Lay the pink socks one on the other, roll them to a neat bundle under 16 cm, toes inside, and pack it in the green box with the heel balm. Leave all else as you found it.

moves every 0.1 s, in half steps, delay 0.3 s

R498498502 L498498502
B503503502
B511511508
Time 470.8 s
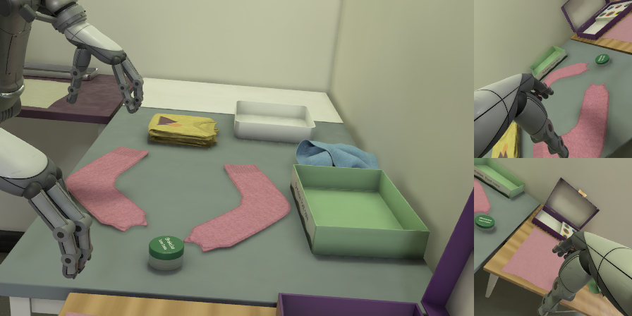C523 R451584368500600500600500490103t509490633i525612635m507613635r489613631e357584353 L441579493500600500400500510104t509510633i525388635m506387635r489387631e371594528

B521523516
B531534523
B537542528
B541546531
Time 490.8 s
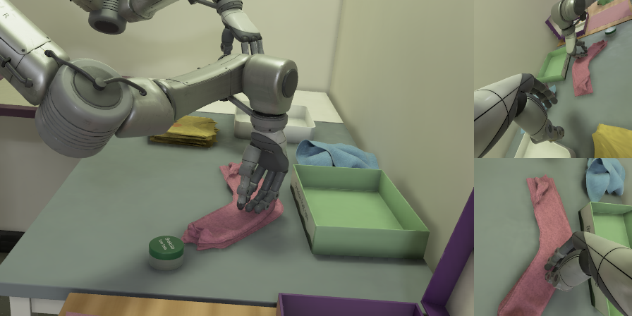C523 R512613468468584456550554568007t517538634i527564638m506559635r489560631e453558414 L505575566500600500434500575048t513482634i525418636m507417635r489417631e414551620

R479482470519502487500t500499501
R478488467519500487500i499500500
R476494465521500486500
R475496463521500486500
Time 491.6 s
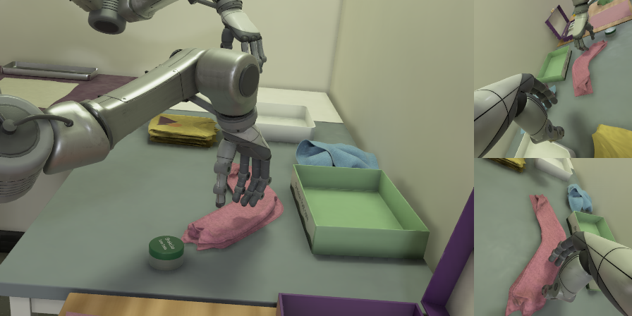C523 R505607457486597481557524578049t513518634i525583636m506583635r489583631e436565390 L504575565500600500434500575048t513482634i525418636m507417635r489417631e414552620

R475500463521500486500
R475500463521500486500
R477500471516500489500
R487500483
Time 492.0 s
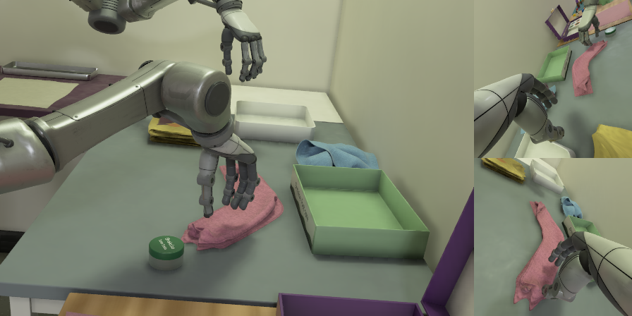C523 R500607450497600496559505581048t513519634i525583636m506583635r489583631e422569380 L504575565500600500434500575048t513482634i525418636m507417635r489417631e414552620

hold
hold
hold
hold
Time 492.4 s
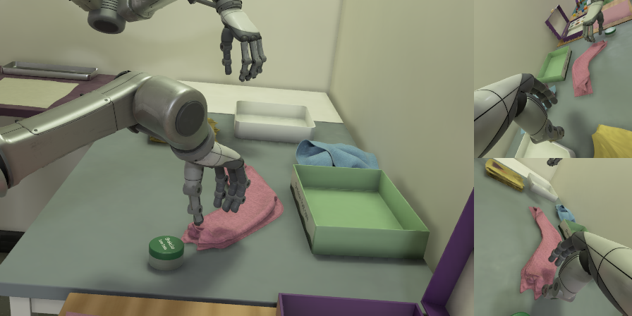C523 R497607446503600505559494581048t513519634i525583636m506583635r489583631e411570374 L504575565500600500434500575048t513482634i525418636m507417635r489417631e414552620

R498516502500500498500t500502500i500497499m500498500r500499500
R497534504502500498500t501505500i500493499m500495500r500495500e487520516
R495550505503500496500i500494500
R495550505503500496500t501504500i500496500m500495500r500495500
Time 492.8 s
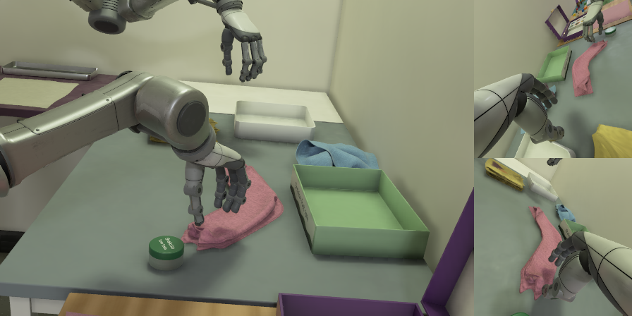C523 R497607446503600505559494581048t513519634i525583636m506583635r489583631e411570374 L504575565500600500434500575048t513482634i525418636m507417635r489417631e414552620

R495540503t501504500i500496500m500495500r500495500
R498522502502500498500i500495500m500495500r500495500
Rt501504500m500495500r500495500
R498508500i500495500m500495500r500495500
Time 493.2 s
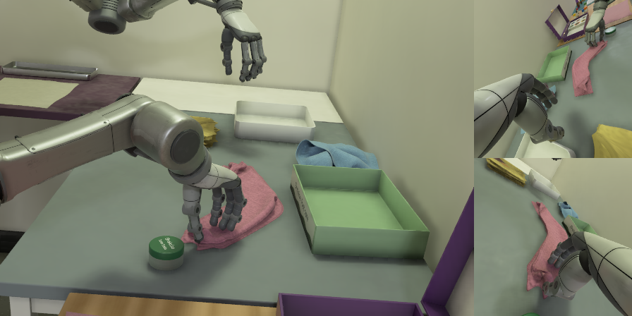C523 R497617447505600506559492581036t514524634i525576635m506577635r489577631e407574376 L504575565500600500434500575048t513482634i525418636m507417635r489417631e414552620

Rt501504500i500495500m500495500r500495500
R500508502i500495500m500495500r500495500
Rt501503500i500495500m500495500r500495500
Rt500503501i500494500m500495500r500495500
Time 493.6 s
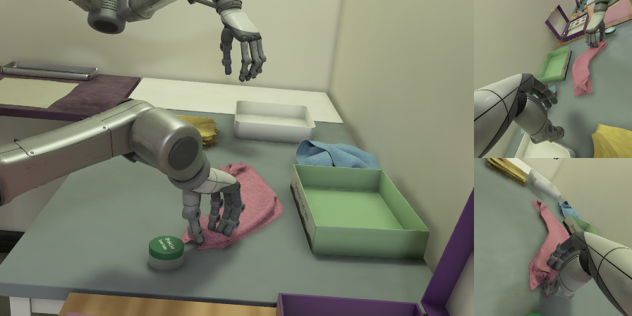C523 R497618447506600507559491581027t515527634i525570635m506570635r489571631e407575377 L504575565500600500434500575048t513482634i525418636m507417635r489417631e414552620

R498508500t500503501i500494500m500495500r500495500
Rt501504501i500494500m500495500r500495500
Rt501506500i500494500m500495500r500495500
Rt501506500i500494500m500494500r500495500
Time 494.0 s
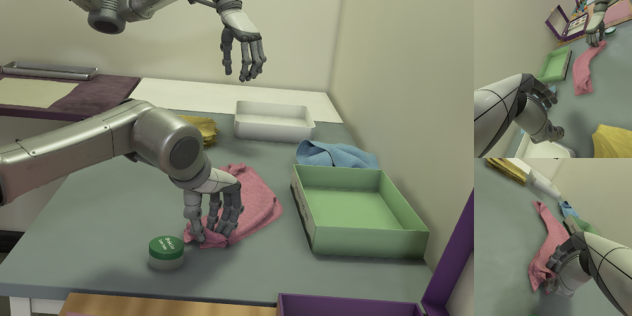C523 R497618447506600507559491581017t515530634i525564636m506564636r489564631e407575377 L504575565500600500434500575048t513482634i525418636m507417635r489417631e414552620

R498508502t501506500i500493500m500494500r500495500
Rt501506500i499493499m500494500r500495500
R498508500t500502499m500494499r500495500
R498508500t501509497i499495498m500497498r500495500
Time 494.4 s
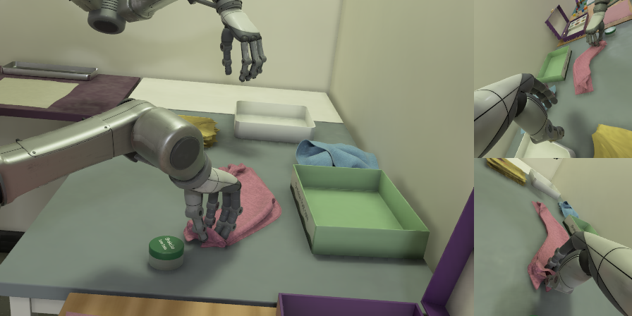C523 R497618448506600507559491581006t516536635i525557636m506559636r489558631e407575377 L504575565500600500434500575048t513482634i525418636m507417635r489417631e414552620

R500506502498500502500t502521493i497489496m500494496
R501500504495500505500t504533488i495484493m499491495
R510482514486500511500t504535485i495481491m499490495
R517466526474500519500t504535485i494483492
